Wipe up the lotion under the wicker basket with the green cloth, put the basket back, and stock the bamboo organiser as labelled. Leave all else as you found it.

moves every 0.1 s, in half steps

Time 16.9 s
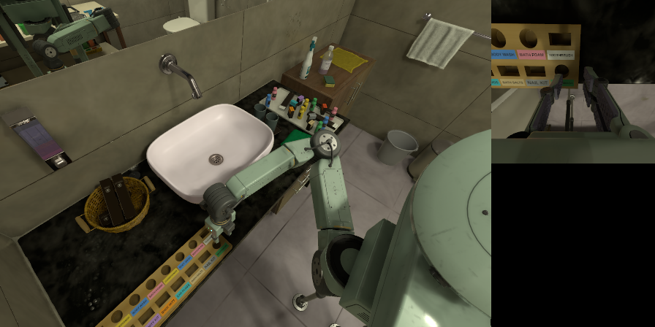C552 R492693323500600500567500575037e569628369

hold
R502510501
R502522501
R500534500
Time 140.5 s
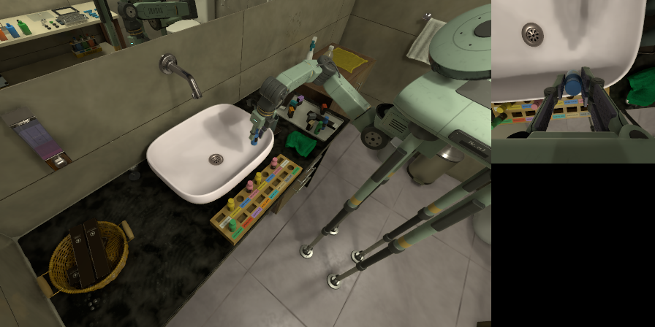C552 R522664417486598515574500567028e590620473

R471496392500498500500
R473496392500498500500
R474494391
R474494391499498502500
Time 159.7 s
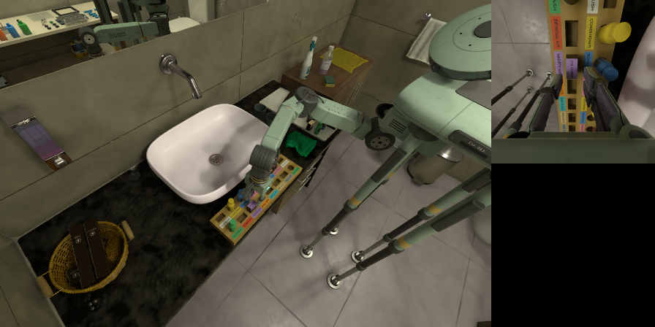C552 R523689360500600500425500566037e569633438

R547450579501490498500
R552470586499490497500e536486592
R555480594499488497500e542496599
R555490594501488498500e546502594
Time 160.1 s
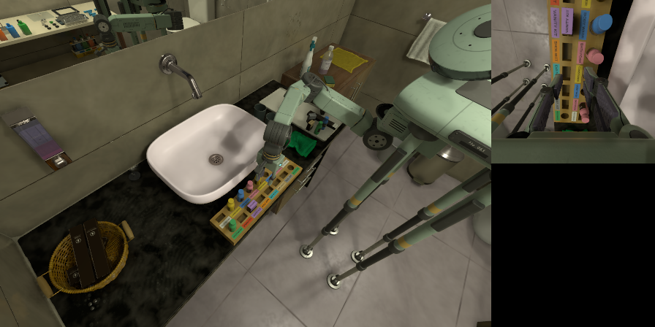C552 R534681378500600499420500561037e576629458

R557494595501490498500
R558498593501490498500
R556498592501490498500
R558498598501490498500
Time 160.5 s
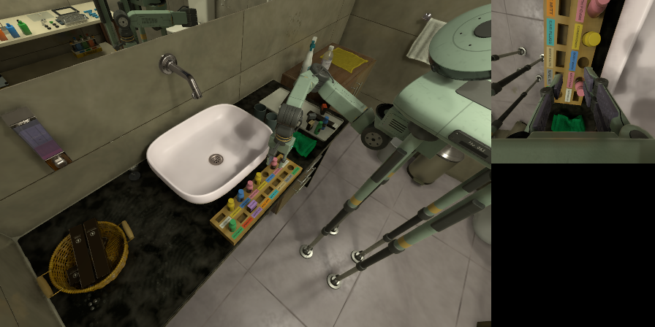C552 R546680399499600500416500554037e589629478

R557498595501490498500
R557498595501490498500
R556498592501490498500
R556498592501490498500
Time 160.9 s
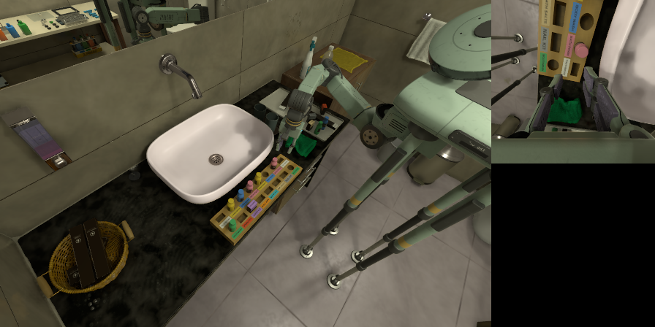C552 R558679419499600500412499548037e607632494

R559498596501490498500e604510557
R559498596501490498500e614500549
R560498594501490498500e618500540
R560496594501490498500e626488528
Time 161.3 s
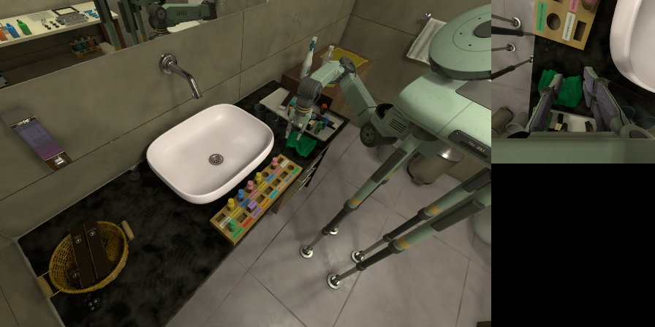C552 R571678439499600500409499542037e632633505

R559498591501490498500e620500521
R560498590501490498500e621498510
R563498591501490498500e625500501
R562496589501490498500e620492490
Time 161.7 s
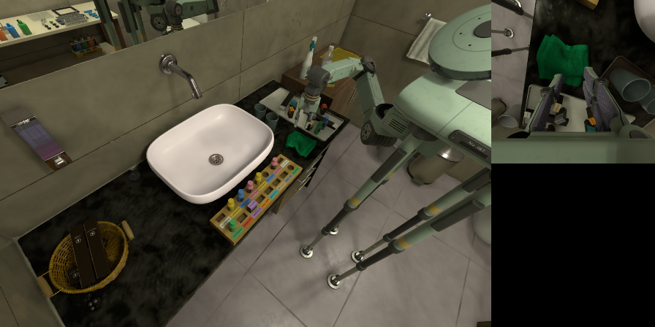C552 R584678459500600500406500535037e659633508

R564496590501490498500e621492482
R563496587500492500500e612494473
R563496587500492500500e604496467
R567496589501490498500e598504466
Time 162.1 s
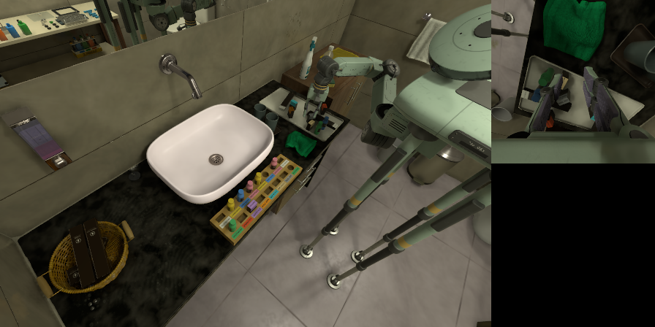C552 R596677476499600499404500529037e684632502

R567498584501490498500e585494460
R568498587501490498500e579498459
R569496583503490499500e570498458
R569498583503490499500e562494456
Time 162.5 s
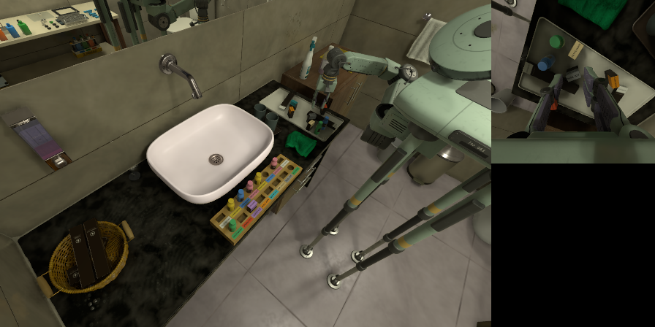C552 R613676496500600499402500521037e702633494

R570500586501490498500e554498461
R568504585501488498500e545488461
R566512581500486500500e539498468
R562524575503490499500e529516480
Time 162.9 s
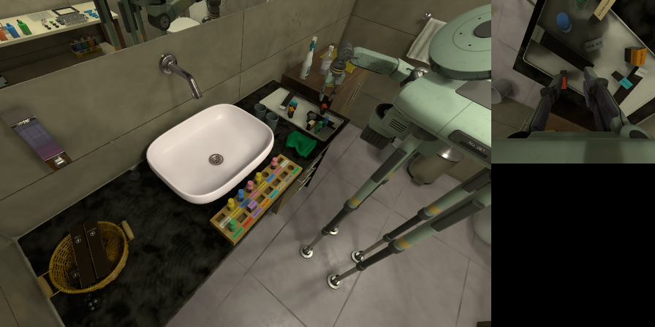C552 R628677515500600499401500512037e712632486

R554536565e523530489
R534540540501498498500e513524495
R512536517
R500520504
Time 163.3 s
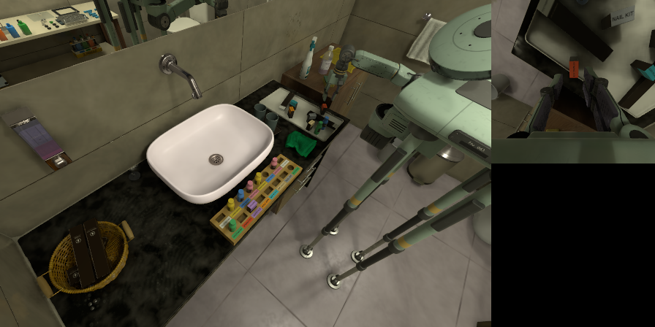C552 R636685524500600499400501510037e715637484

R498508499502500501500
hold
hold
hold
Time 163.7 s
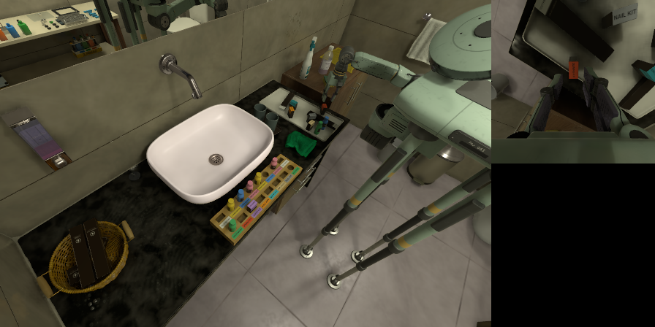C552 R636686524500600500400500510037e716638484

hold
hold
R498516499500498500500
R498536499
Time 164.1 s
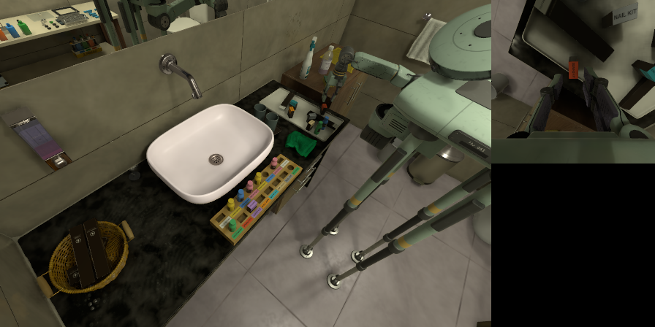C552 R636687524500600500400500509037e716638484

R498554499500498500500
R498560499
R500554500
R500540500
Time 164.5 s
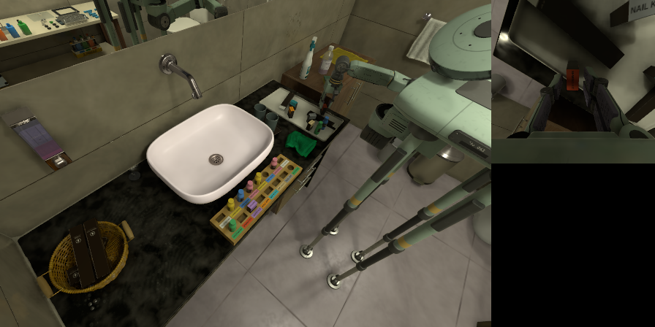C552 R635698524500600500400500508037e716644485

R500522500
R500508500
hold
hold
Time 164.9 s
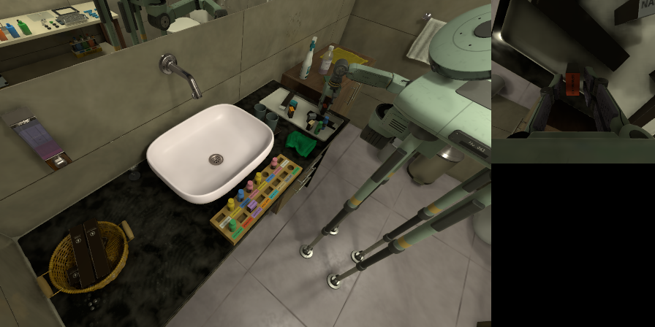C552 R635702524500600500400500508037e717646485

R500500500500500500480
hold
hold
hold
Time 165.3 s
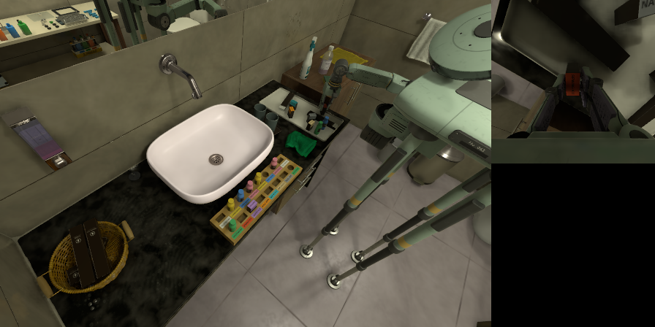C552 R635702524500600500400500508026e717646485

hold
hold
hold
hold
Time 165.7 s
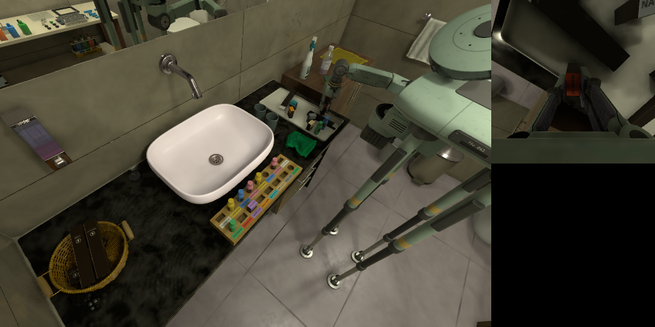C552 R635702524500600500400500508021e717646485

R500482500
R498462499
R492434489
R482414478
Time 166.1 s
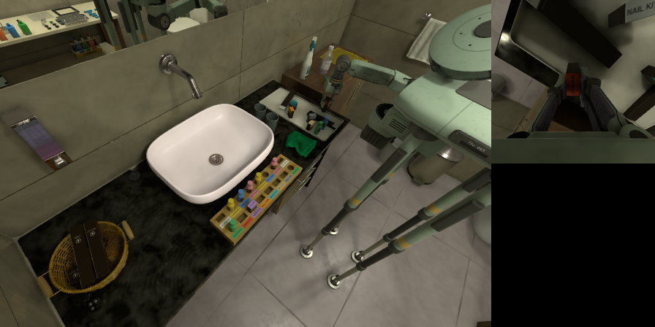C552 R635694523500600500400500508020e716642485

R466412460500502500500
R449426443499506502500
R438448429499508502500
R431464421498510504500
